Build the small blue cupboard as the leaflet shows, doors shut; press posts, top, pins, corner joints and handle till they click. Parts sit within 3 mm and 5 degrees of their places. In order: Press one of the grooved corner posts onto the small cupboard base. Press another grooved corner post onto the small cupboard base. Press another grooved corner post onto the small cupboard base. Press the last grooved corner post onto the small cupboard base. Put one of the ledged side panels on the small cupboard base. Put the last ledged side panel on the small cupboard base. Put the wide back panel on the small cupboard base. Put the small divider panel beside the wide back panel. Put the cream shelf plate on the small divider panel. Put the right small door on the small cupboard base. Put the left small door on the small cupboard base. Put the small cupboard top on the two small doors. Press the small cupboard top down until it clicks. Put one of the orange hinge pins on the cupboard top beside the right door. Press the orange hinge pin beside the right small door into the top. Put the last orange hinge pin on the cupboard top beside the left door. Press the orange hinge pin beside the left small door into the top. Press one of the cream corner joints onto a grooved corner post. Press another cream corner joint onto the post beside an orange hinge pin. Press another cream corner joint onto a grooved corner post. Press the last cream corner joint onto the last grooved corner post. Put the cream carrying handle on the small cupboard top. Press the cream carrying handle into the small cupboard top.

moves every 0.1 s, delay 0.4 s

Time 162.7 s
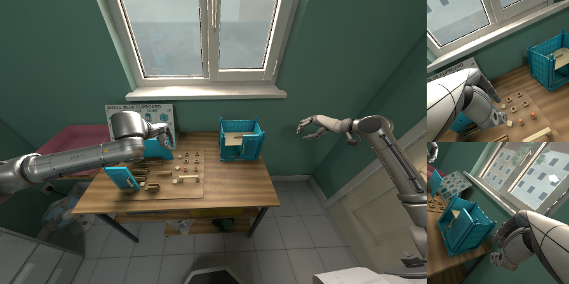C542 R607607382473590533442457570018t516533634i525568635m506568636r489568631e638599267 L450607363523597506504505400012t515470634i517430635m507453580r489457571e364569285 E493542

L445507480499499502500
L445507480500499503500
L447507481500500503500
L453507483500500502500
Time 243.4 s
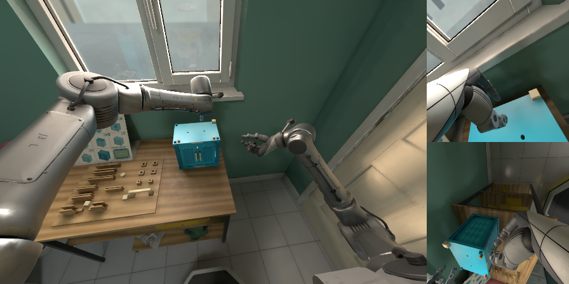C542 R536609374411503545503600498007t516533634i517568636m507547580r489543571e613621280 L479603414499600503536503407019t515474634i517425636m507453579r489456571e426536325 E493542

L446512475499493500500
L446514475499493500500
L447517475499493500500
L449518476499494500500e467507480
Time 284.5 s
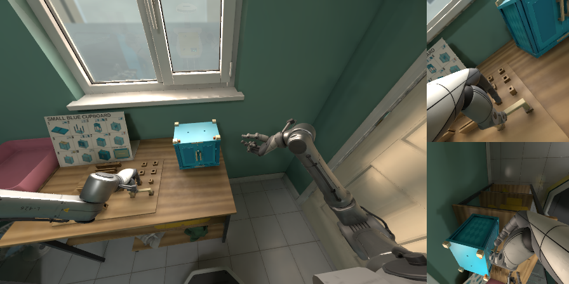C542 R536608374411504545503600498007t516533634i517568636m507547580r489543571e614621280 L410650338499600503514503401012t515469635i517429636m507453580r489457571e354549271 E493542

hold
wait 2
L500506498e502503505
L500513498e503508505
Re500499502 L499517498e502511504
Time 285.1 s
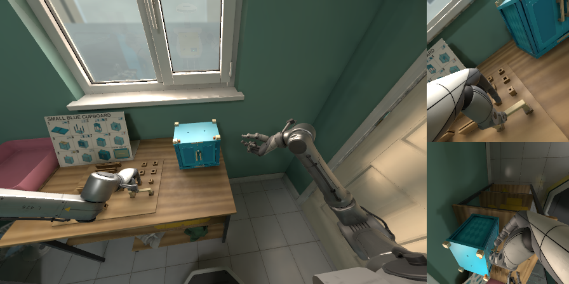C542 R536608374411504545503600498007t516533634i517568636m507547580r489543571e613621280 L410650338499600503514503401012t515469635i517429636m507453580r489457571e354549271 E493542

L499515497t501496500i500503500e501511502
L500511498t501493500i500506500e501509502
L501503499i500506500e501503502
Lt501494500i500507500e501501502
Lt501495500i501507500
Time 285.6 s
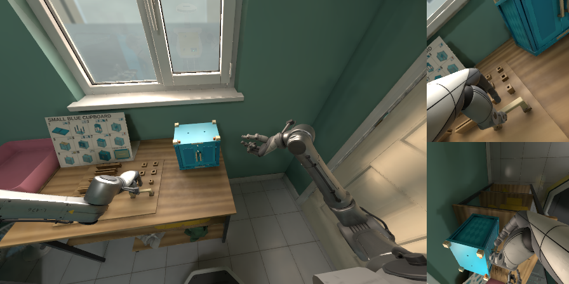C542 R536609374411504545503600499007t516533634i517568636m507547580r489543571e613621280 L410656338499600503514503401012t515469635i517429636m507453580r489457571e355553273 E493542

Lt500493498i501507498
L500500499t502482493i503518493m500500497r500500497
Lt503471487i505527486
Lt504469486i506529485m500500496r500500497
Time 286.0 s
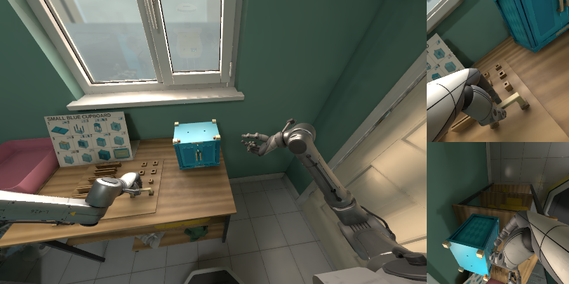C542 R536608374411504545503600498007t516533634i517568636m507547580r489543571e614621280 L410658338499600503514503401003t516463635i517435636m507453580r489457571e355554273 E493542

Lt504468486i506530485m500500497r500500497
Lt503469486m500500497r500500497
L500498499t504469486m500500497r500500497
L500494499t504469486m500500497r500499497
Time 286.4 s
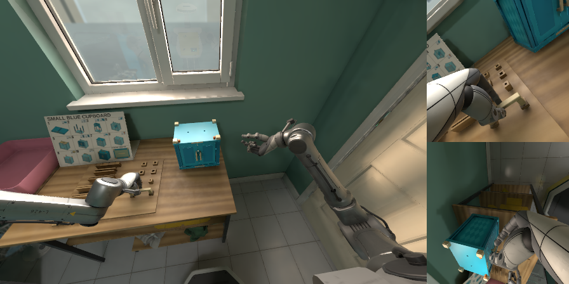C542 R536608374411504545503600498007t516533634i517568636m507547580r489543571e614621280 L410658338499600503514503401000t517461634i517437636m507452578r489457569e355554273 E493542

L500488499t504469486m500500497r500499497
L500481499t504469486m500500497r500499497
L501476500t504469486m500500497
L503469502t504469486m500500497r500499498e499478498
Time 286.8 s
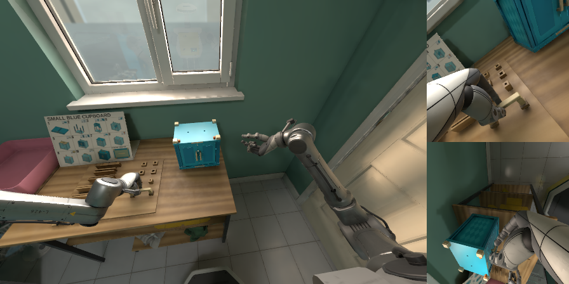C542 R536608374411504545503600498007t516533634i517568636m507547580r489543571e614621280 L410658338499600503514503401000t517461634i517437635m507452574r489457565e355554273 E493542

L506462505t504469486m500499497e500472500
L512455511t504469486r500498499e503471504
L518449517t504469486e508470510
L523449521t504469486e512470516
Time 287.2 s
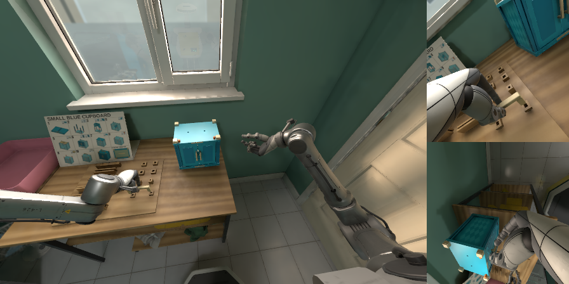C542 R536608374411504545503600498007t516533634i517568636m507547580r489543571e614621280 L410651338499600503514503401000t517461634i517437635m507452570r489455562e354550271 E493542

L526451523t504469486e515470520
L528453526t504469486e519471524
L530455528t504469486e521473526
L532458530t504469486e524476528
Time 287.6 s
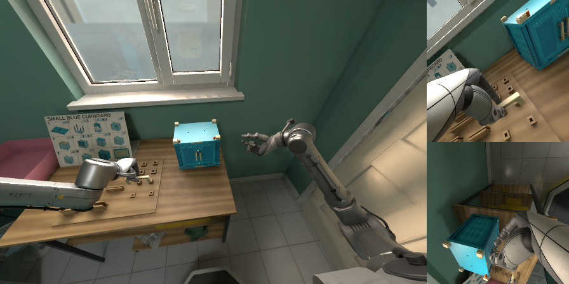C542 R536608374411504545503600498007t516533634i517568636m507547580r489543571e614621281 L414634342500600504514504401001t517461634i517437635m507451568r489453560e355538272 E493542

L533462531t504469486e527476529
L535466533t504469486e532478531
L537469535t503469486e535481532
L539475537t503469486e538486534
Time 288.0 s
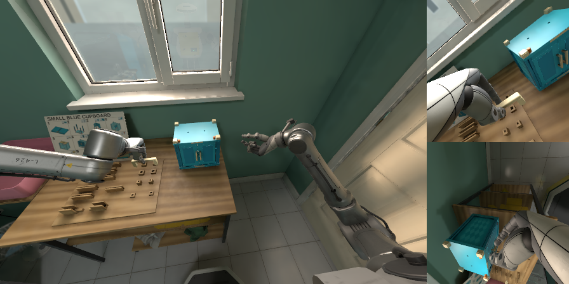C542 R536608374411504545503600498007t516533634i517568636m507547580r489543571e614621280 L425615353500600503514503401001t517461634i517437635m507451568r489453560e362526280 E493542

L540480539t503469486e541491535
L541487539t503469486e543498535
L542493540t503469486e544501533
L541501540t503469486e546508533
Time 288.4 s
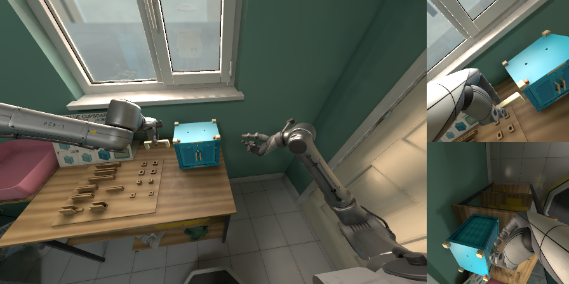C542 R536608374411504545503600498007t516533634i517568636m507547580r489543571e614621280 L439601367499600503514503401001t517461634i517437635m507451568r489453560e374517292 E493542

L540507539t503469486e546514531
L536514535t503469486e543521528
L531516530t503469486e538522523
L522516522t503469486e529521517
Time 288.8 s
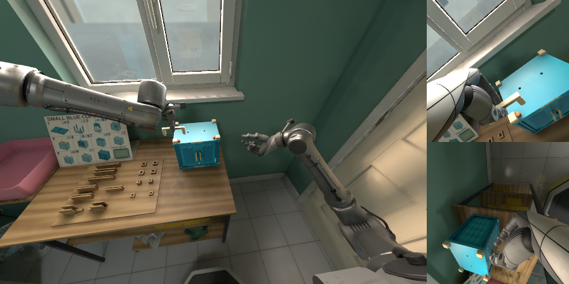C542 R536608374411504546503600498007t516533634i517568636m507547580r489543571e614621280 L456595383499600502514502401001t517461634i517437635m507451568r489453560e391515306 E493542

L513513514t503469486e519517511
L506510507t503469486e511511506
L502506503t503469486
L500504501t503469486
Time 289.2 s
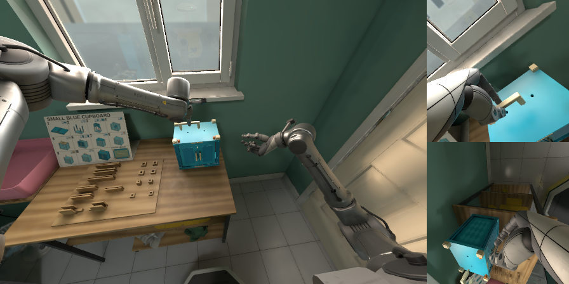C542 R536608374411504546503600498007t516533634i517568636m507547580r489543571e613621280 L471600398499600502514502401001t517461634i517437635m507451568r489453560e409520317 E493542

L500502500t503469486
L500501499t503469486
L500500499t503469486
Lt503469486
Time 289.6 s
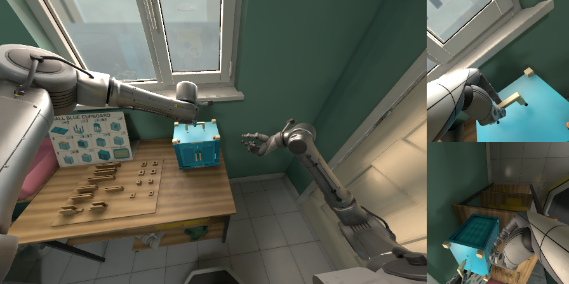C542 R536608374411504545503600498007t516533634i517568636m507547580r489543571e613621280 L475604403499600503514503401001t517461634i517437635m507451568r489453560e414524320 E493542

Lt503469486
Lt503469486
Lt503469486
L498499498t503469486
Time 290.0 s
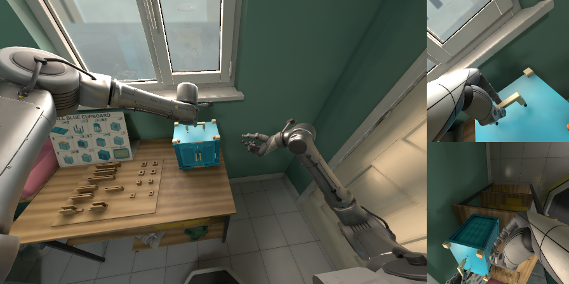C542 R536608374411504545503600498007t516533634i517568636m507547580r489543571e613621280 L476605403499600503514503401001t517461634i517437635m507451568r489453560e415525320 E493542

L497499498t503469486
Lt503469486
Lt503469486
L499499498t503469486
Lt503469486
Lt503469486
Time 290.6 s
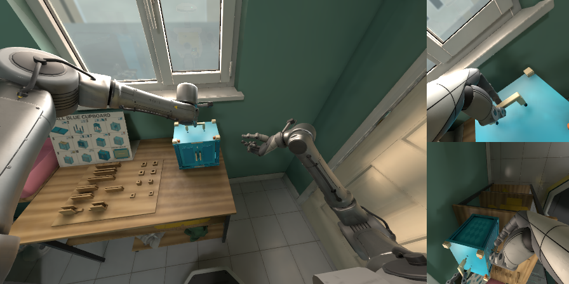C542 R536608374411504545503600498007t516533634i517568636m507547580r489543571e613621280 L475605403499600503514503401001t517461634i517437635m507451568r489453560e414525320 E493542

L500500498t503469486
Lt503469486
L501501498t503469486
L500502498t503469486
L500503497501499500500t503469486
L500504497t503469486
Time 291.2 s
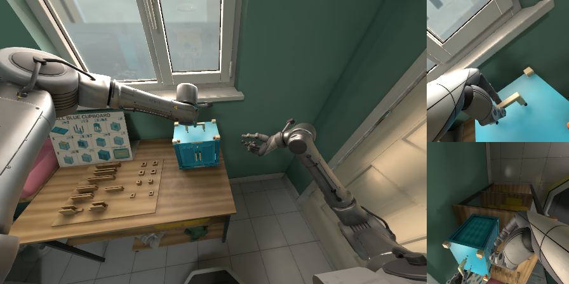C542 R536608374411504545503600498007t516533634i517568636m507547580r489543571e613621280 L475606403499600503514503401001t517461634i517437635m507451568r489453560e414525320 E493542

L500505498502500500500t503469486
L499505498t503469486
Lt503469486
Lt503469486
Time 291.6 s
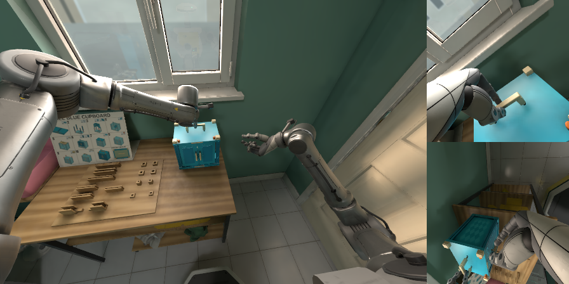C542 R536608374411504545503600498007t516533634i517568636m507547580r489543571e613621280 L476607402499600504515504401001t517461634i517437635m507451568r489453560e414526320 E493542

Lt503469486
Lt503469486
L499500499t503469486
L499503499t503469486
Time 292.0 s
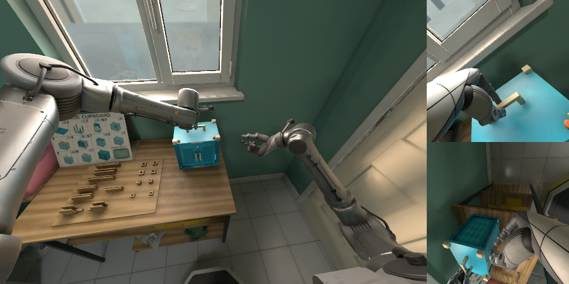C542 R536608374411504545503600498007t516533634i517568636m507547580r489543571e613621280 L476609402499600505515505401001t517461634i517437635m507451568r489453560e414528321 E493542

Lt501484494i503516494
Lt500501500i500501500
Li500499500
hold
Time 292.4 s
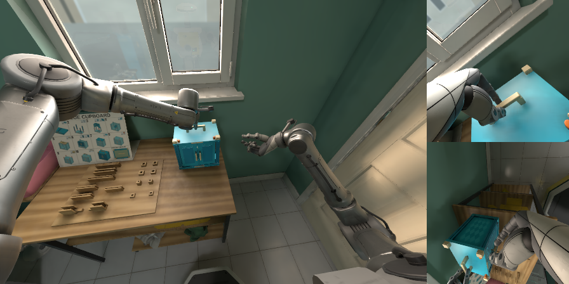C542 R536608374411504545503600498007t516533634i517568636m507547580r489543571e613621280 L476609402499600505515505401001t517461634i517437635m507451568r489453560e414528321 E493542

Lt500500499
Lt500501500i500499500
L499496499t499504500i499497500
L498491499498500500500i499496499
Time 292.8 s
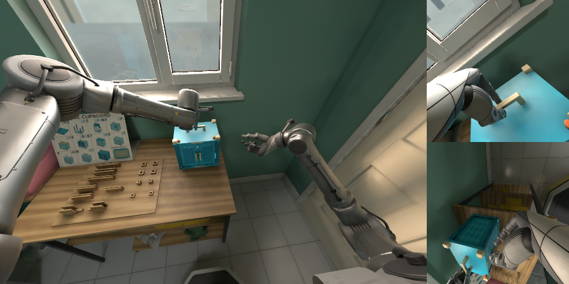C542 R536608374411504545503600498007t516533634i517568636m507547580r489543571e613621280 L476610402499600505515505401004t516463634i517435636m507451568r489453560e414528321 E493542

L498486500496501499500i500498500m500500501r500501501
L498486500496501499500m500501505r500502505
L498490499t501496500i501504500m500502513r500503511
L498496499499500500500t501495500i500506500
L499499499t501495500i500506500
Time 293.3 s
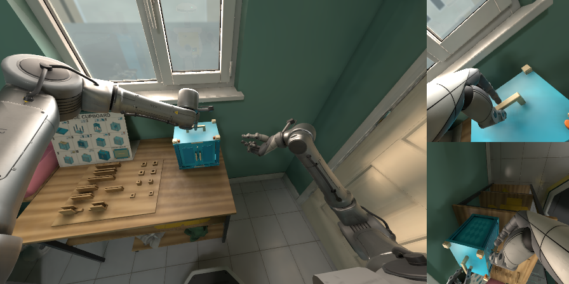C542 R536608374411504545503600498007t516533634i517568636m507547580r489543571e613621280 L476609402499600504515504401008t516466634i516433635m507451568r489453560e414527321 E493542

Lt500496500i500505500
Lt501496500i501506500
Lt501496500i501506500
L499500498t501496500i501505499
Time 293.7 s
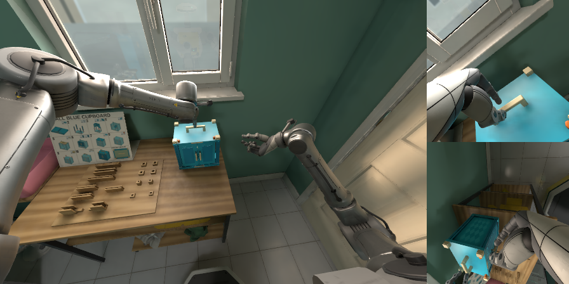C542 R536608374411503545503600498007t516533634i517568636m507547580r489543571e613621280 L475605402500600500514500401004t516464634i517435636m507453579r489456570e414525320 E493542

L499503498t500496500
L499506499t500499500i500502500
L499508499t500497499i500506499m500500498r500500498e504505502
L499509499t501492497i502511497m500500497r500500497
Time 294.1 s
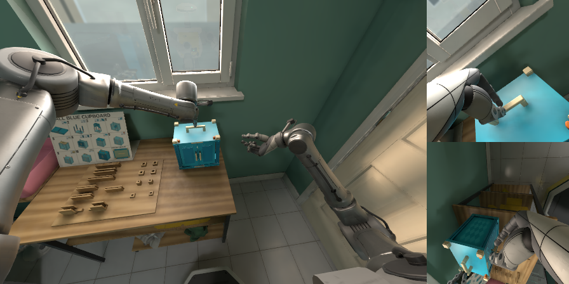C542 R536608374411504545503600498007t516533634i517568636m507547580r489543571e613621280 L475605402500600500514500401000t517459634i518442636m507453581r489456571e414525320 E493542

L499512498t502479492i504521491m500500496r500500497
L499513498t504468485i506531483m500500496r500500497
Lt504469485i506531483m500500497r500500497
L499508498t503470486m500500497r500500497
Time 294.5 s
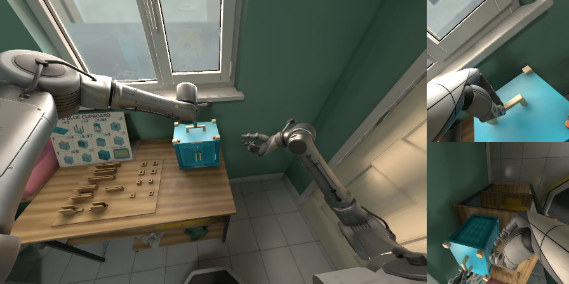C542 R536608374411504545503600498007t516533634i517568636m507547580r489543571e613621280 L476606403500600500514500401000t517458635i518445636m507453580r489456571e415526321 E493542

L499501498t503470486m500500497r500499497
L499494498t503470486m500500497r500499497
L499488498t503470486m500500497r500499497
L499486497t503470485m500500497r500499497
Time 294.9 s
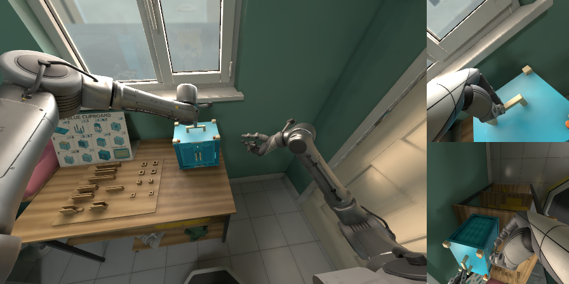C542 R536608374411503545503600499007t516533634i517568636m507547580r489543571e613621281 L476607404500600501514501401000t518456634i518446635m507453575r489456567e415526322 E493542

Lt503472487i505528486m500499497r500499498
Lt503472486i505528485r500499499
Lt503475489i505525488
Lt503476490i504524489m500500501r500500501
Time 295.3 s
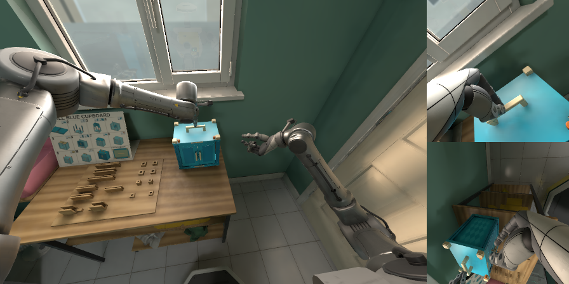C542 R536608374411504545503600498007t516533634i517568636m507547580r489543571e613621280 L476605402500600500514500401000t518456634i518446635m507453571r489455563e415525320 E493542

Lt503472487i505527486
Lt502484495i503515494
Lt502488496i501510496
Lt503484494i501515494m500499497r500499498
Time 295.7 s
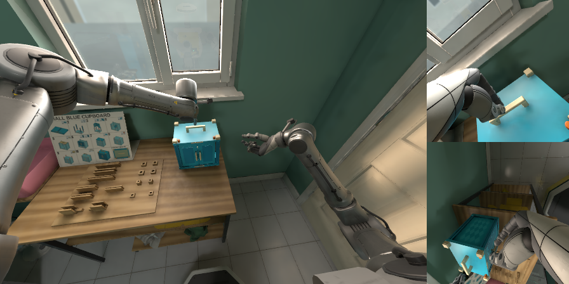C542 R536608374411504545503600498007t516533634i517568636m507547580r489543571e613621280 L475603402500600500514500401000t518456634i518446635m507452568r489454561e414524320 E493542

Lt502489496i499511496
L498498499t501495497i500506497m500500498
L495495497t500502499i498499500m500501502r500501502
L490491495t498514500i498480503m500501506r500503507
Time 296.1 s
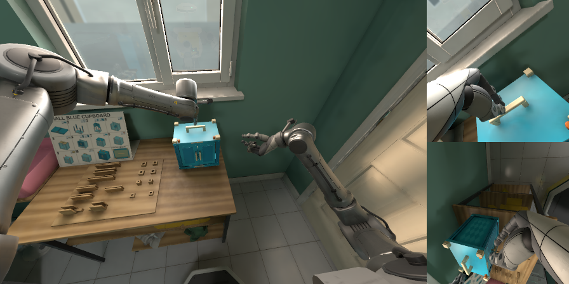C542 R536608374411503545503600498007t516533634i517568636m507547580r489543571e613621280 L475603402500600500514500401000t518456634i521445636m507452569r489454562e414524320 E493542

L479487490t497521499i498474501m500503509r500502506e484489492
L468484486i497474501m500502509r500502508e474486487
L460481483i499487498m499500507r500501506e467485482
L457481482t499503500i499497498e466486479
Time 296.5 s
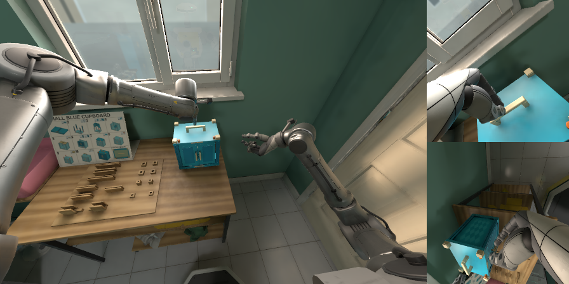C542 R536608374411504545503600498007t516533634i517568636m507547580r489543571e613621280 L475603402500600500514500401000t517458634i519446635m507452567r489453560e414523319 E493542

L459481483t500500501m500499502e468487478
L463482484e472488479
L472486488
L482491492t500499500
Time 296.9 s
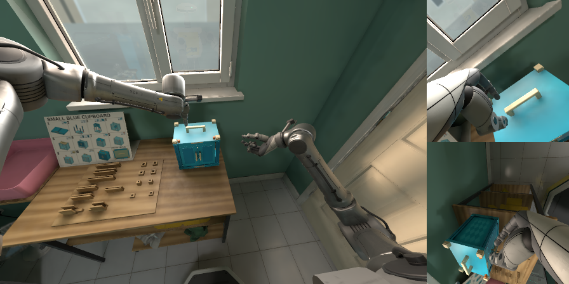C542 R536608374411503545503600498007t516533634i517568636m507547580r489543571e613621280 L464597398500600501514501401026t514478633i516419637m507454578r489457570e403518314 E493542

L492495496i500501500
hold
hold
L500499498t500499500i500501500
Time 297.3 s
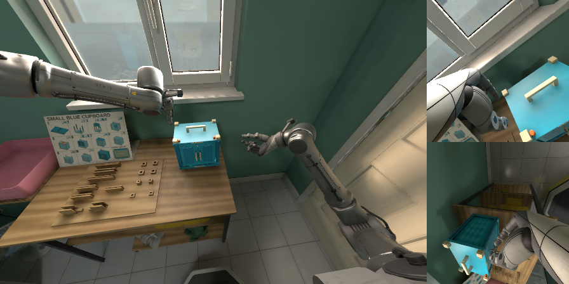C542 R536608374411503545503600498007t516533634i517568636m507547580r489543571e614621280 L449590392500600501514501401026t514479634i516420635m507453580r489457571e391513305 E493542

hold
hold
hold
hold
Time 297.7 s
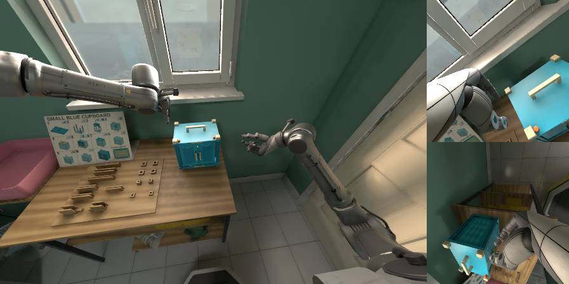C542 R536608374411504545503600498007t516533634i517568636m507547580r489543571e614621280 L447589391500600500514500401025t514478634i516420635m507453580r489457571e390512304 E493542

hold
hold
hold
hold
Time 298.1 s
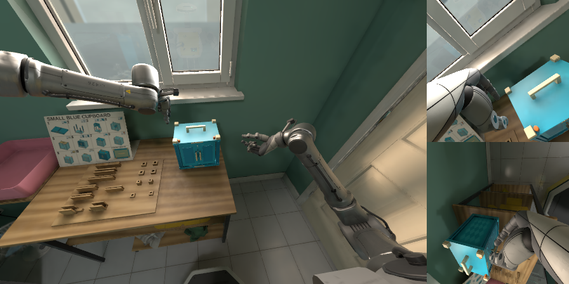C542 R536608374411504545503600498007t516533634i517568636m507547580r489543571e614621280 L447589391500600500514500401024t514477634i516421635m507453580r489457571e390512304 E493542

hold
hold
hold
hold
